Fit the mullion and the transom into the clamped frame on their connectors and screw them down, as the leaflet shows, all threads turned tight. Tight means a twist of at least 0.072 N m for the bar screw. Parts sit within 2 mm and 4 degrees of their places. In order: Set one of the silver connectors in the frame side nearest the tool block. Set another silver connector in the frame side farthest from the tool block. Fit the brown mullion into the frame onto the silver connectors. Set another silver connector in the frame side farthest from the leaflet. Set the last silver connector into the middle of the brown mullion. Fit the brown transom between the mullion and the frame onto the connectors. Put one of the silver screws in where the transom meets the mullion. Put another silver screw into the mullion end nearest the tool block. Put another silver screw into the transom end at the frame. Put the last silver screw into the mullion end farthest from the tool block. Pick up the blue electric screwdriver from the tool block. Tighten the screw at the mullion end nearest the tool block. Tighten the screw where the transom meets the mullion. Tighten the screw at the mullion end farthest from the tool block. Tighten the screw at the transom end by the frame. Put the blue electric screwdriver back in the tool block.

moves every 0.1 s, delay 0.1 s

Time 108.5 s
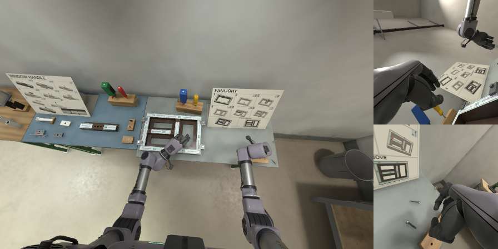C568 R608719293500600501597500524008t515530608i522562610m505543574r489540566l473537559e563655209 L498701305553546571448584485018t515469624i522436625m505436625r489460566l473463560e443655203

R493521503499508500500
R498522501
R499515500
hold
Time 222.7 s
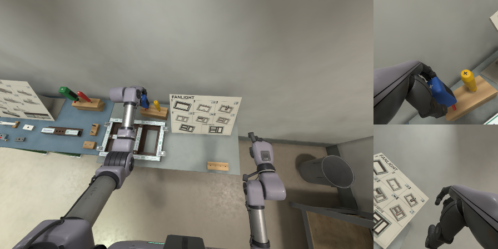C569 R576662290510579561492440580031t515514610i524578611m505543574r489540566l473538560e562642162 L429686364502600498482499402060t515491624i524416626m505416625r486416622l464415609e434635262

L500490500
L500481500
L499473498
L499468495501500500500
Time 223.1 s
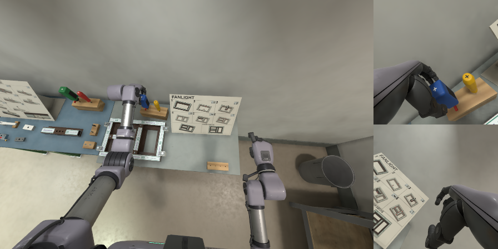C569 R576662290510579561492440580031t515514610i524578611m505543574r489540566l473538560e562642162 L429680364502600499482499402060t515491624i524416626m505416625r486416622l464415609e434635262

L499472485505500499500
L498478473509500498500
L496487460512500498500
L495490452516499497500
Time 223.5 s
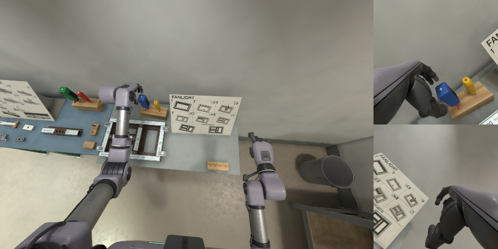C569 R576662290510579560492440580031t515514610i524578611m505543574r489540566l473538560e562642162 L429668356504600509483509402060t515491624i524416626m505416625r486416622l464415609e431640253

L496492448517500497500
L497493449516500497500
L497494456515500497500
L497496466511500497500
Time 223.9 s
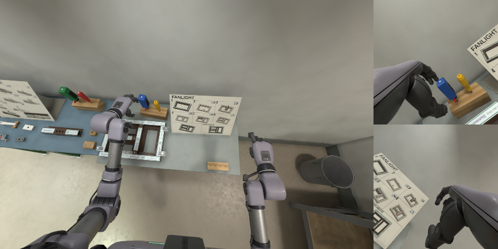C569 R576662290510579561492440580031t515514610i524578611m505543574r489540566l473538560e562642162 L427664335507594533484534407060t515491624i524416626m505416625r486416622l464415609e421649223

L499498483506500498500
hold
L500500500
hold
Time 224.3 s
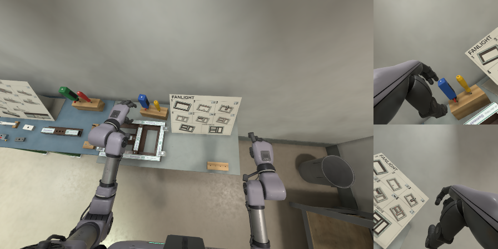C569 R576662290510579560492440580031t515514610i524578611m505543574r489540566l473538560e562642162 L427663329509591540485541410060t515491624i524416626m505416625r486416622l464415609e416649209

hold
hold
hold
hold
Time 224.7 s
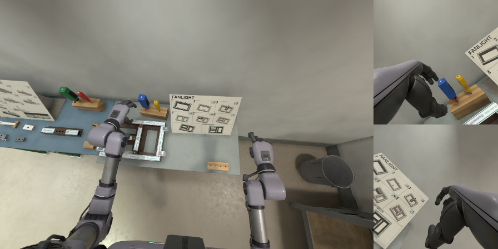C569 R576662290510579561492440580031t515514610i524578611m505543574r489540566l473538560e562642162 L426663329509591540485541410060t515491624i524416626m505416625r486416622l464415609e416649209

hold
hold
hold
hold
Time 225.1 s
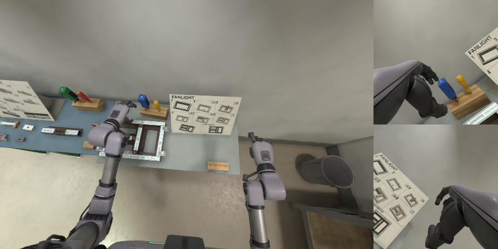C569 R576662290510579561492440580031t515514610i524578611m505543574r489540566l473538560e562642162 L426663329509591540485541410060t515491624i524416626m505416625r486416622l464415609e416649209

done
